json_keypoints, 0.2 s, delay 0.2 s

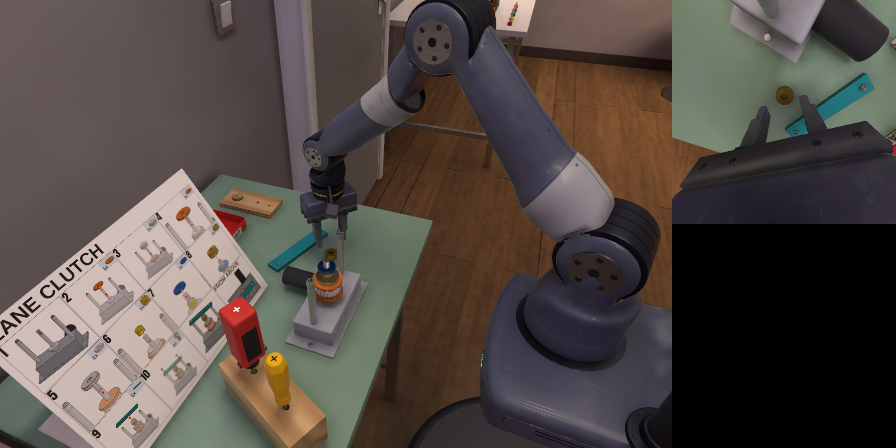R 538 -118 857, -1 1 -100, 69 72 0, 45. Base. Camera 204 578 1533, 32 -70 -64, -92 -40 -3
{"arm": {"points": [539.6, -118.3, 977.0, 515.9, -141.0, 857.1, 560.6, -94.2, 856.9]}, "base": [0.0, 0.0, 0.000]}

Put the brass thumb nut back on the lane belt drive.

{"arm": {"points": [539.6, -117.2, 967.4, 516.2, -140.6, 847.6, 560.8, -93.7, 847.2]}}
